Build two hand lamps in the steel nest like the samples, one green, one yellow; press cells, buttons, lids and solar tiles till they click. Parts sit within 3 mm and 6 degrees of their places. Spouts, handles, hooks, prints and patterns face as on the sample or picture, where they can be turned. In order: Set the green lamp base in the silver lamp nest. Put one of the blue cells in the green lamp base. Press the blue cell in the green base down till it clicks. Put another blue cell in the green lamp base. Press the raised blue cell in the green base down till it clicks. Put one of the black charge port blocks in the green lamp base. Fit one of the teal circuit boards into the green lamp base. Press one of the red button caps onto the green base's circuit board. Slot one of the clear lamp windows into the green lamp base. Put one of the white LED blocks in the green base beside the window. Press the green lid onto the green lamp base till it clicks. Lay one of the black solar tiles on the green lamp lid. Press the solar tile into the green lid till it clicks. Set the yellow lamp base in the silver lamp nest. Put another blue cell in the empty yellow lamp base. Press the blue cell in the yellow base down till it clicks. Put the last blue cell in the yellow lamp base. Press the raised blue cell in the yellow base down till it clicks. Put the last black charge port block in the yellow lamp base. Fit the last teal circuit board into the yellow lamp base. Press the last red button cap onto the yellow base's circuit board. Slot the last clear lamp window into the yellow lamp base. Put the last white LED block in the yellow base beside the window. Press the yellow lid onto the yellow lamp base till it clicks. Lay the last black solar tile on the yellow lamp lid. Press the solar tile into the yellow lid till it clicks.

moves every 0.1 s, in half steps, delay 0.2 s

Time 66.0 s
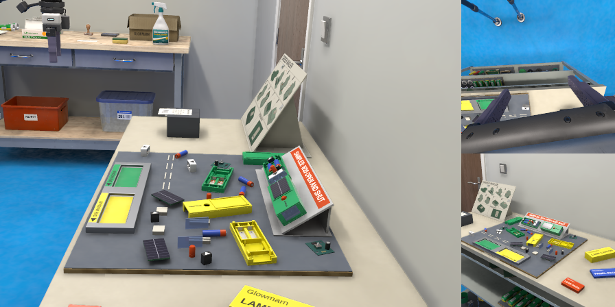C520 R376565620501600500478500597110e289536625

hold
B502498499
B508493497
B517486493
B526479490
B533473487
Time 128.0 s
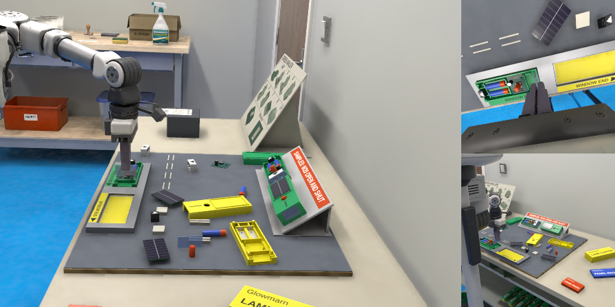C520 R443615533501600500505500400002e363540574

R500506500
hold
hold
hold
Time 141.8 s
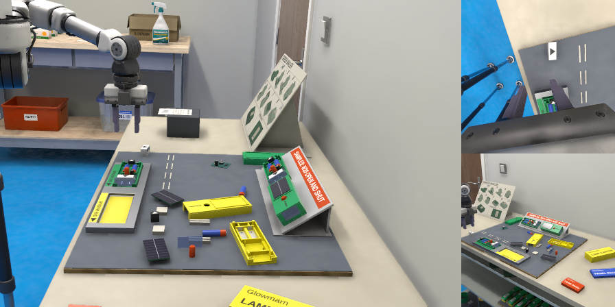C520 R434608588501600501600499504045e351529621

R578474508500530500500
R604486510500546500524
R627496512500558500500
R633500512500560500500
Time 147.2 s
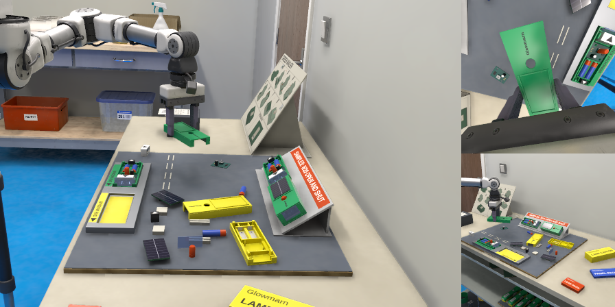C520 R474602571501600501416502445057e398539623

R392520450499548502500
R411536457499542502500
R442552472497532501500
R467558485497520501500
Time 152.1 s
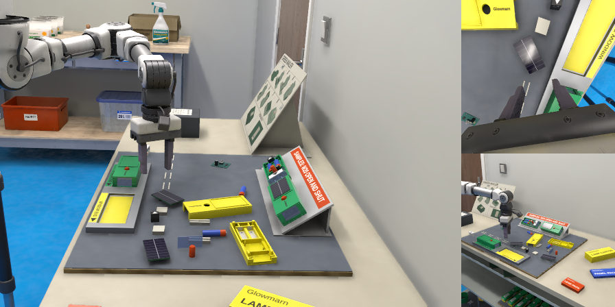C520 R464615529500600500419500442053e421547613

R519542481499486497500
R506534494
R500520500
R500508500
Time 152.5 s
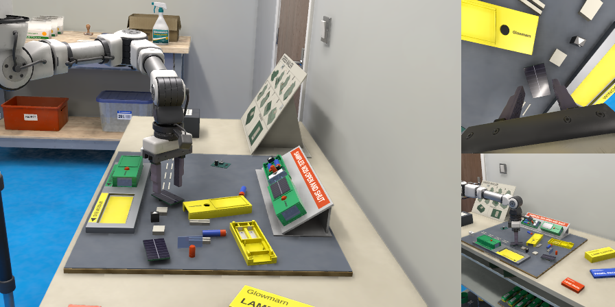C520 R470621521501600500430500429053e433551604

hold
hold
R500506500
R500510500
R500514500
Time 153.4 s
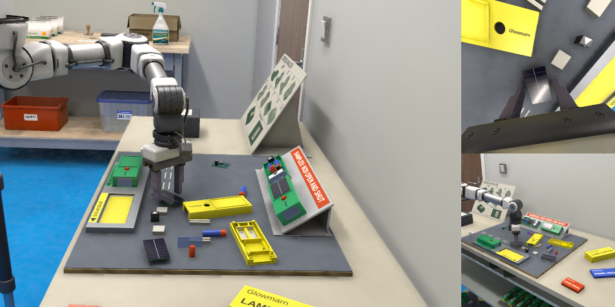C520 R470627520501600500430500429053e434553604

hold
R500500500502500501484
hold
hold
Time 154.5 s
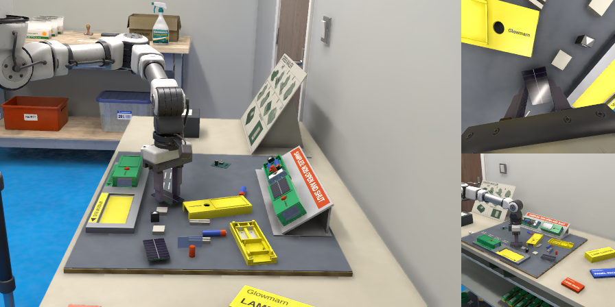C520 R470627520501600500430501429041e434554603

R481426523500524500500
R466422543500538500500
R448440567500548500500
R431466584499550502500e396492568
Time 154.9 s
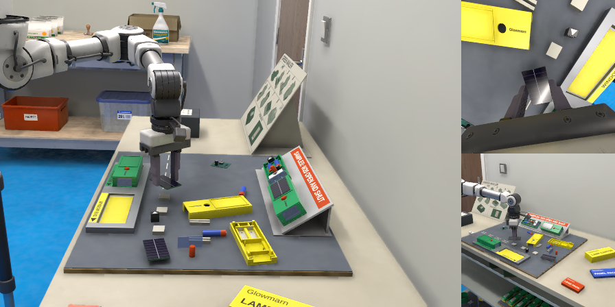C520 R468616524501600500422501437041e431548605

R423486594499550502500e377506570
R424498592499550502500
R430506586502546501500
R439510574502540501500
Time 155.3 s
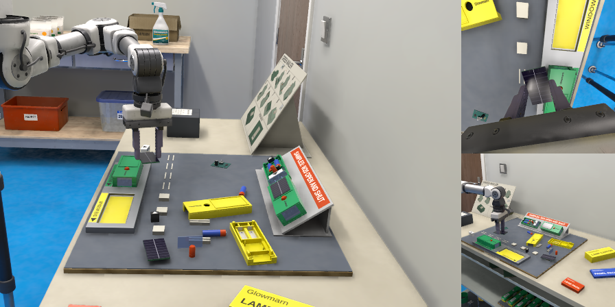C520 R454609541502600499405501469041e411545619

R453518556499528502500
R467526540499516502500
R484530522
R496526507
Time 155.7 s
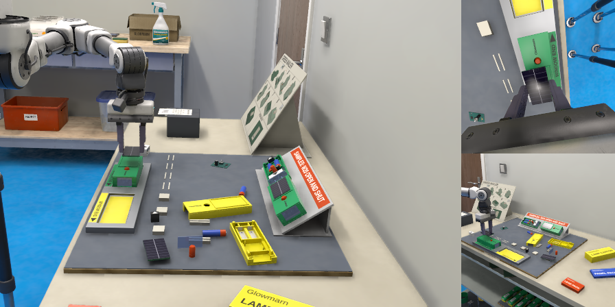C520 R442612555501600499400501493041e387547626

R500516500
R500506500500500500500
R500500500
hold
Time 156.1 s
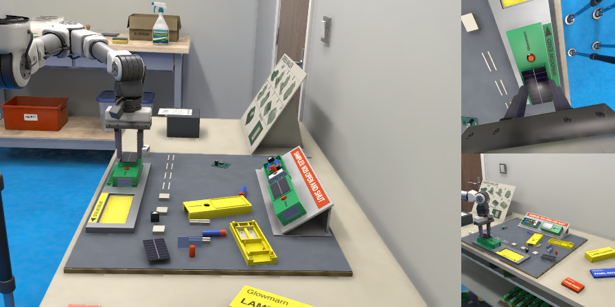C520 R441616557501600500400501495041e383550627

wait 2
R500502500
R500506500
R503510499
R503508499
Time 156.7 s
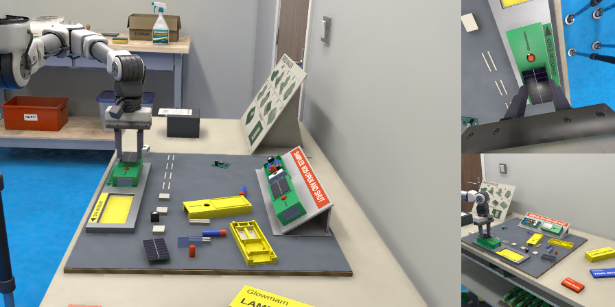C520 R441616557501600500400501495041e383550627

R500506500
R498506499
R498506499
hold
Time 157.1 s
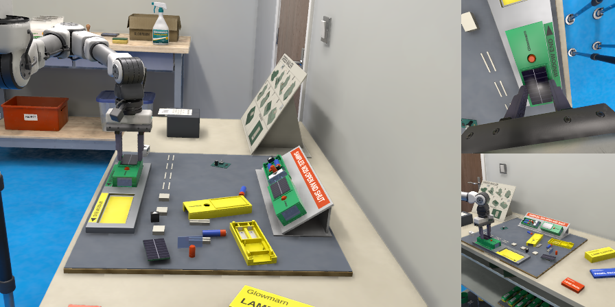C520 R441618557501600500400501495041e383551627

hold
R506478500
R518456502
R549458504503500499500
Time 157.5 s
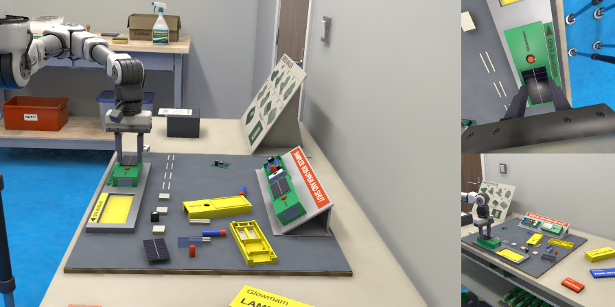C520 R441618557501600500400501495041e383551627

R583474505504500499500
R604488506504500501500
R609496508504500501500
R607504509504500499500e581506473
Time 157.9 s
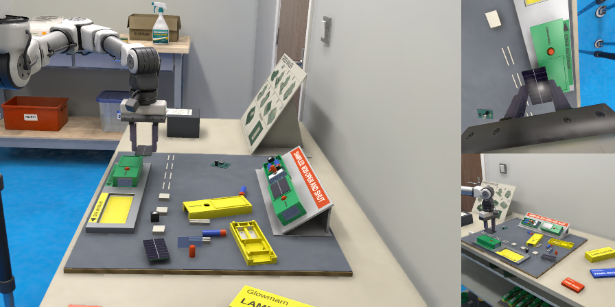C520 R454611558501600502400501495041e391547626

R603514508505500498500e572512474
R593534507505500498500
R575552504504500499500
R547560505
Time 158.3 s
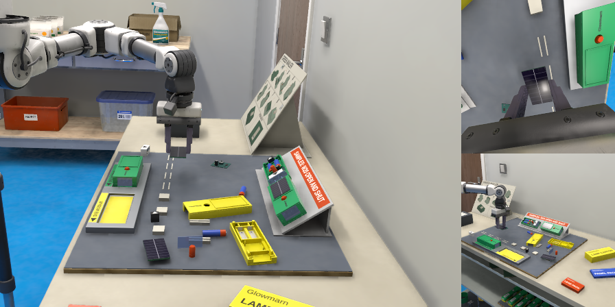C520 R473612559500600504400500495041e407547620

R522560503
R508548503501500498500
R502534501
R500518500
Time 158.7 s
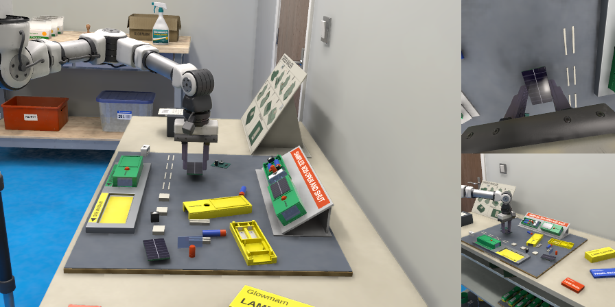C520 R484624560500600506400500495041e416552616

hold
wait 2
R500502500496500499500
R501504498490500499500
R501508498489500501500
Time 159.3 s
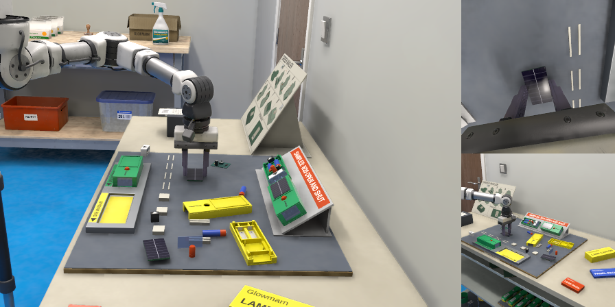C520 R484628560500600506400501495041e416555616

R500510500494500500500
R499508502
hold
hold
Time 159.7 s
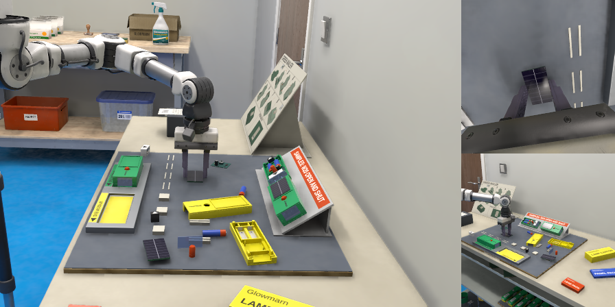C520 R484629559501600501400501495041e414557617

R500502500500500500510
R500502500500500500509
hold
hold
hold
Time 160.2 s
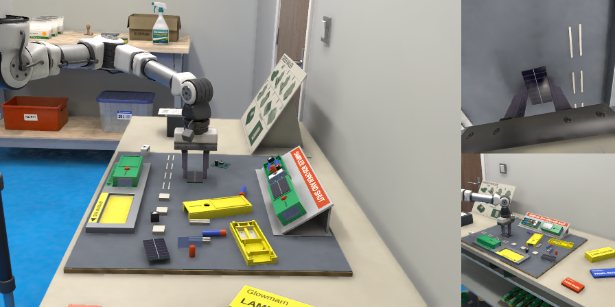C520 R484629560501600501400501495046e414557617

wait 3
R500476500
R500458500500500500503
R499474502
R499508502
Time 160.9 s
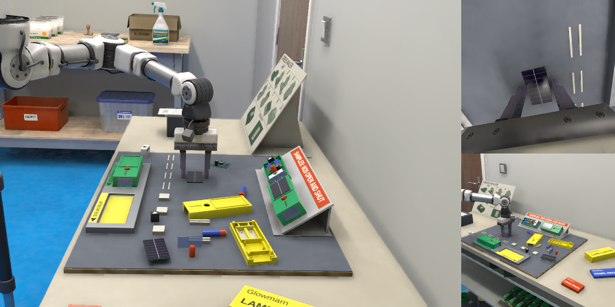C520 R484628559501600500400501495050e414556617

R500516500
hold
R500500500
hold
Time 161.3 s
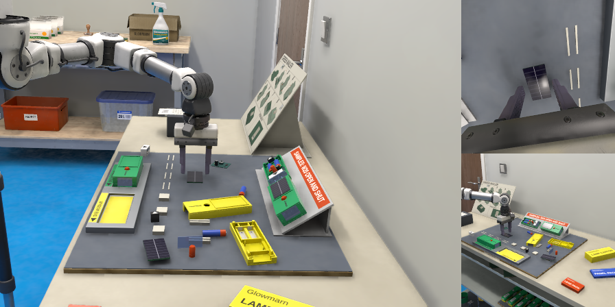C520 R484626560501600500400501495053e414555618

hold
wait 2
R500506500
R500512500
R500514500
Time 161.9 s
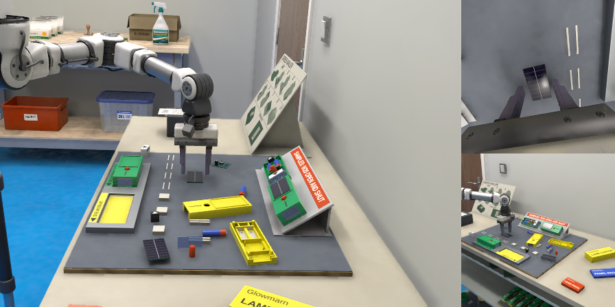C520 R484626560501600501400501495053e414555618

R500512500
R500508500
hold
hold
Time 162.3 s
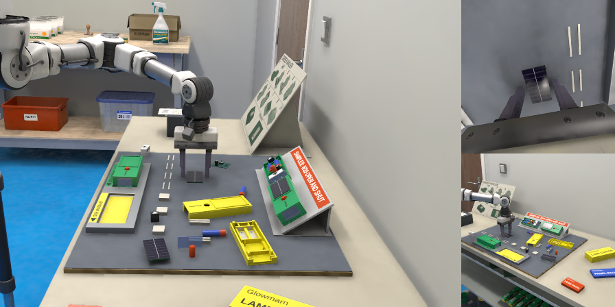C520 R484629560501600501400501495053e414557618

R500500500498500499484
hold
hold
hold
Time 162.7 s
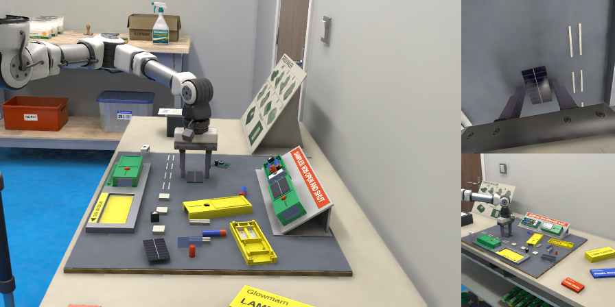C520 R484629560501600500400501495053e414557618

hold
hold
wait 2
R498474499
R492446497
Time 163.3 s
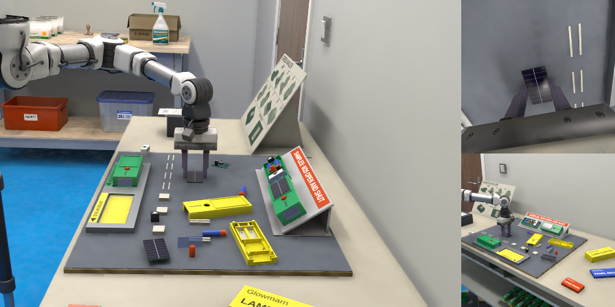C520 R484629560501600500400501495041e414557618

R477422499e485464506
R456416498501500503500e470462513
R430432495
R409456494
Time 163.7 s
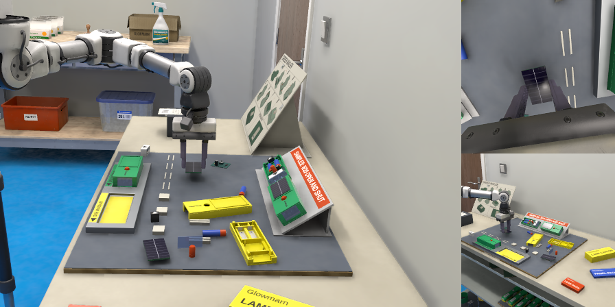C520 R482620559501600500400501495041e412552619

R396478494500500500500
R393494493
R395504491
R401510492
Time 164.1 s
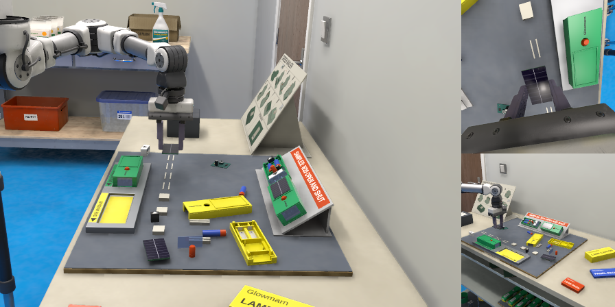C520 R468610559501600500400501495041e400547623

R420518494
R442528497
R469530498e477522507
R490528499
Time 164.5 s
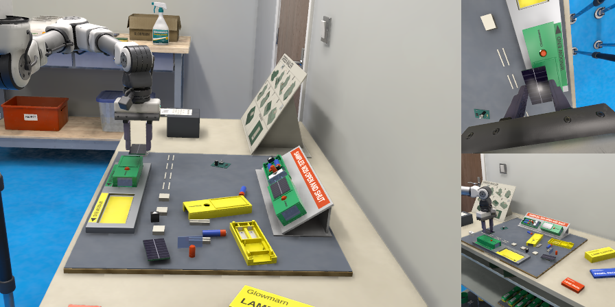C520 R445611557502600500400502495041e385546626

R500518500
hold
R500500500
hold
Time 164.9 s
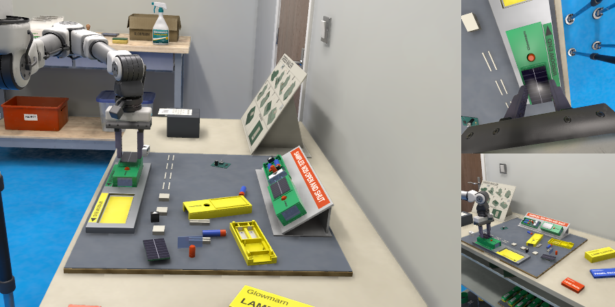C520 R441616557501600500400501495041e383550627

hold
R500504500
R500508500
R500512500
R500510500
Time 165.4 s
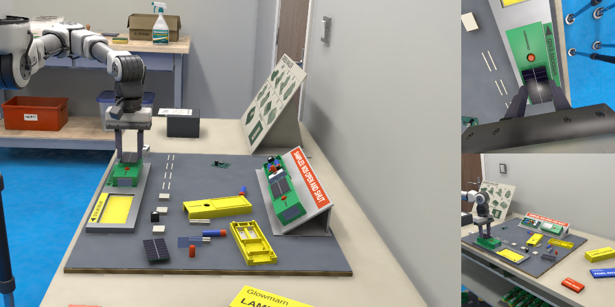C520 R441616557501600500400501495041e383550627

R500506500
hold
hold
R500502500500500500510
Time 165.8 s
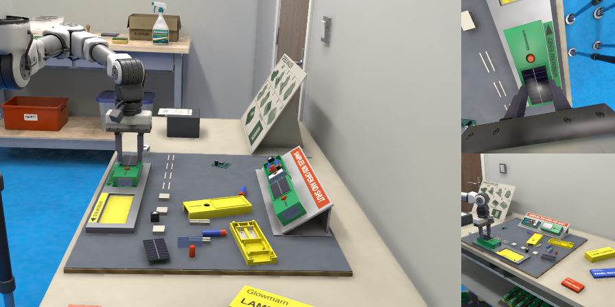C520 R441618557501600500400501495041e383551627

R500502500500500500506
hold
hold
R500498500
R500492500
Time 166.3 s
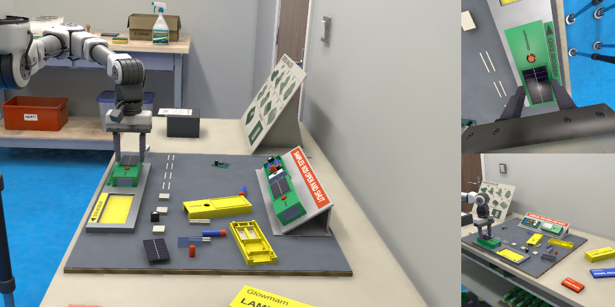C520 R441618557501600500400501495050e383551627

R500490500
R500492500
R500494500
hold
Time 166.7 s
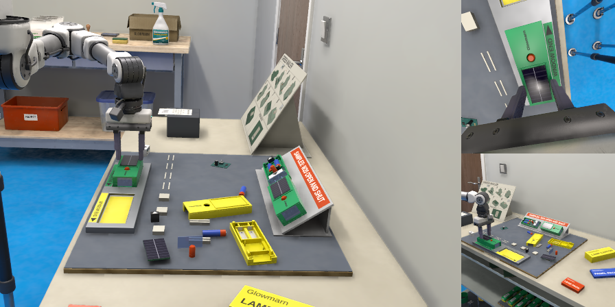C520 R441617557501600500400501495047e383550627

hold
R500500500500500500469
hold
hold
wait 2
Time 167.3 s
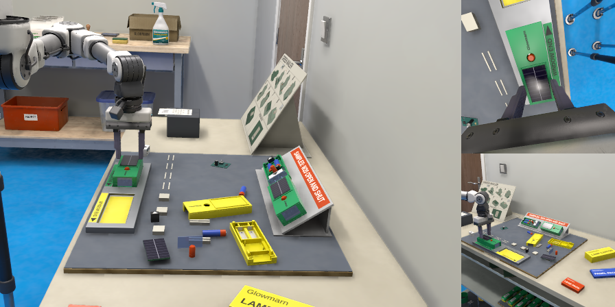C520 R441616557501600500400501495047e383550627

hold
R500502500
R500508500
R500516500
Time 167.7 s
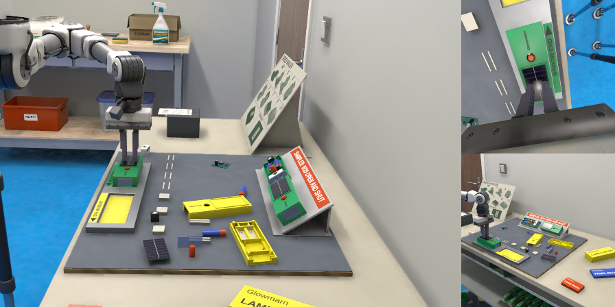C520 R441616557501600500400501495016e383550627

R500520500
R500520500
R500526500
R500530500
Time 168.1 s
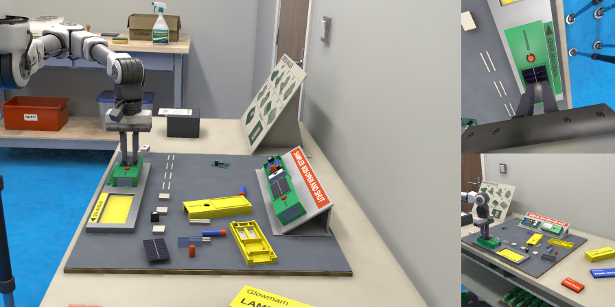C520 R441618557502600500400502495016e383551627

R500532500
hold
hold
R500502500
R504478495
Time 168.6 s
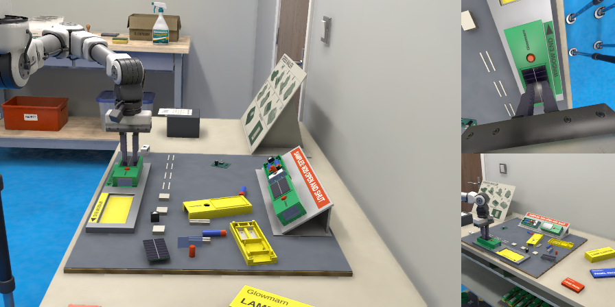C520 R441618557502600500400502495016e383551627

R527464469
R554462440500498500540
R577478418502496501540
R584492408502494501540e647498447
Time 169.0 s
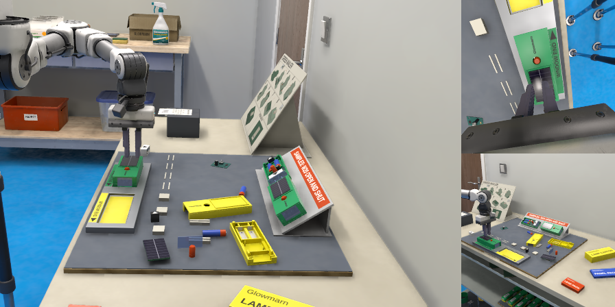C520 R443614555501600500400501495016e387549626

R586498405501494498540
R586500405499494497540
R588502405498494499534
R588502403500494500500
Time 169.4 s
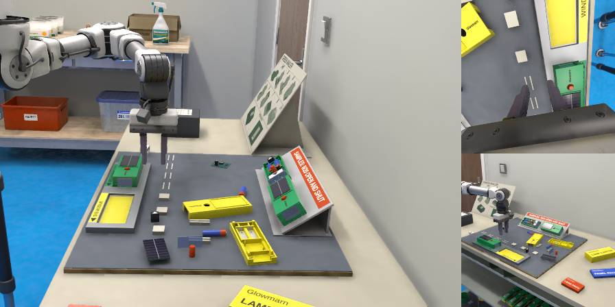C520 R462612534501600501400501491041e416547616

R588500403501494498500
R588500405499494497500
R588500405
R589500406498496499500
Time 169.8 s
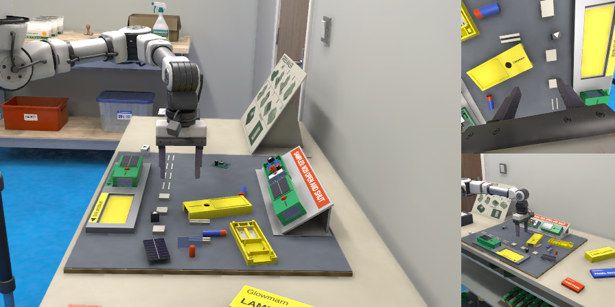C520 R480612514500600501401501486068e438547598

R589500406500494500500
R588500405501494498500
R588502405499494497500
R586506409499494497500
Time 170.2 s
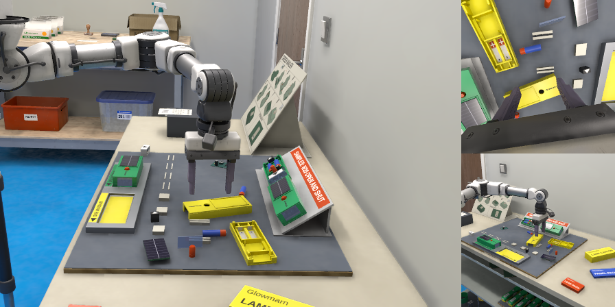C520 R497612494499600501402500482068e453548577

R578516421
R563530433499496497500
R545544456
R527550477
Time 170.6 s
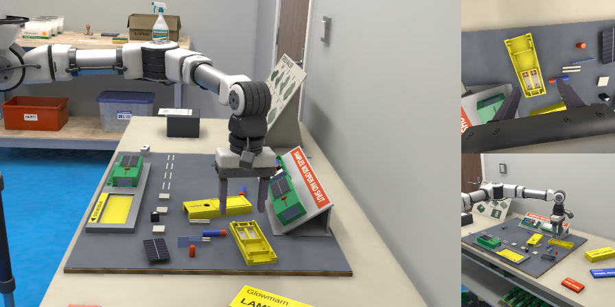C520 R512614478500600501402500479068e461550553

R513544494
R504532499
R502518501
R500508500500498500500
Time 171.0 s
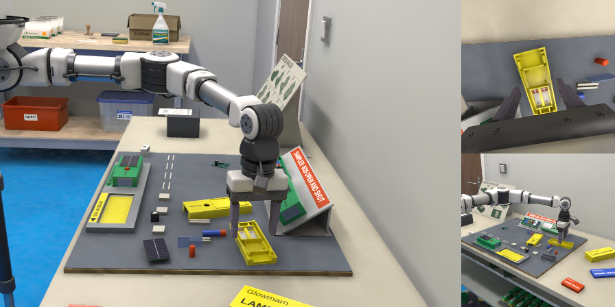C520 R518623471500600501402500478068e462556543

hold
R500500500500500500500
hold
R502506501
R502514501
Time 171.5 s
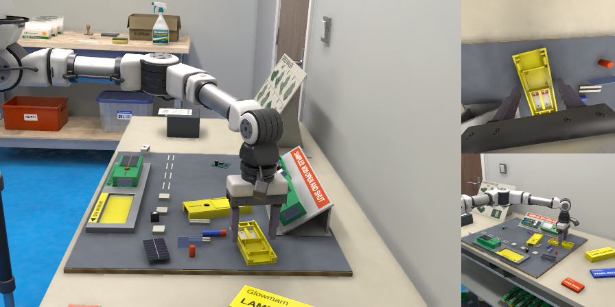C520 R518625471500600501403501478068e462557543

R500516500
R500510500
R500504500
hold
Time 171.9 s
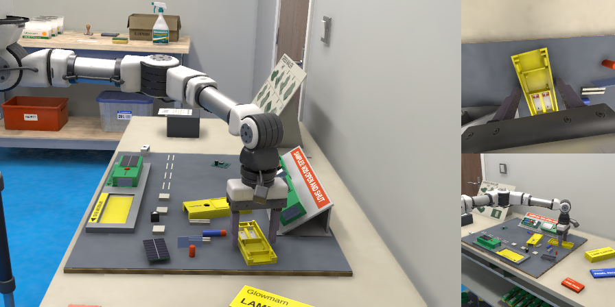C520 R518628471500600501403500478068e462558542

R500500500500500500485
hold
hold
hold
hold
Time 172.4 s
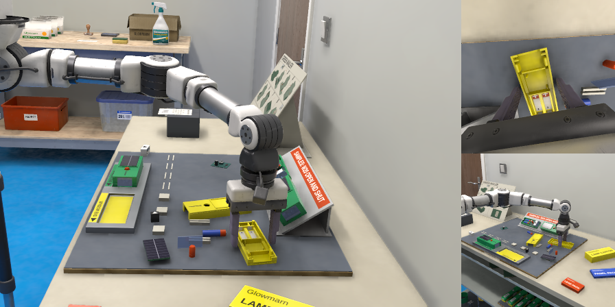C520 R518628471500600501403501478066e462558542

hold
R500500500500500500496
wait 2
R495474502
R485448506500502500500
R456436517500504500500
R424446529500506500500e489472576
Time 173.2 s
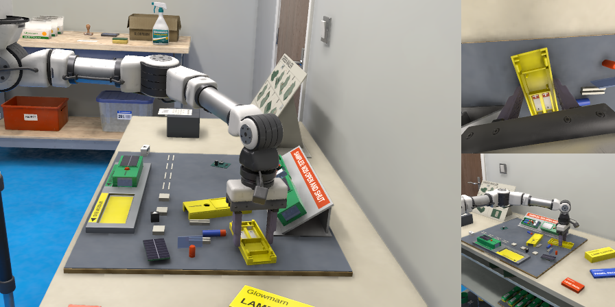C520 R518627471500600501403500478057e462557543

R400466540500508500500e483480593
R383486546501508503500e479490592
R376496546501508503500
R374502548501508503500
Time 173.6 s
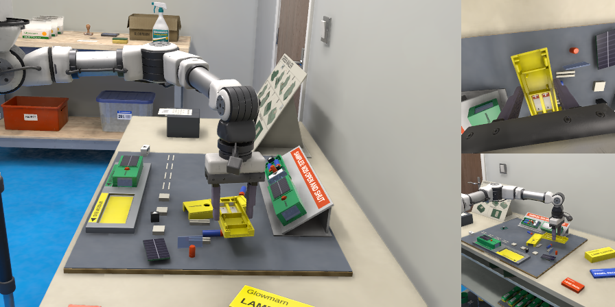C520 R507616475502600500402502481057e460551557

R376502546499508502500
R378502547499508502500
R378500547501508503500
R381500546501508503500
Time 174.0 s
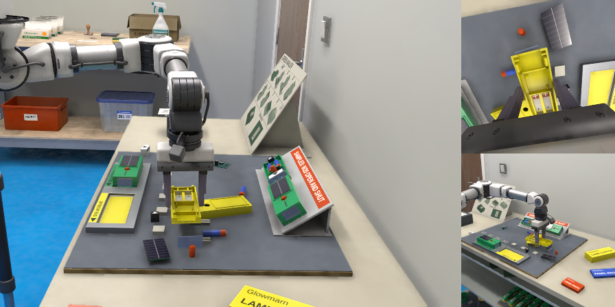C520 R480615486502600500401502487057e454549574

R391504541499508502500e469506553
R403508536499506502500
R424518529
R447526520501502503500
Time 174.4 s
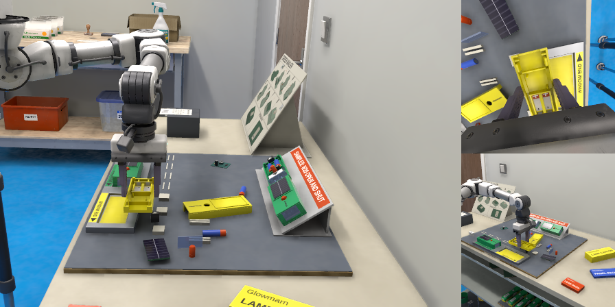C520 R456615495502600499400502493057e448548586

R471530509
R489528502
R498518499
R500506500
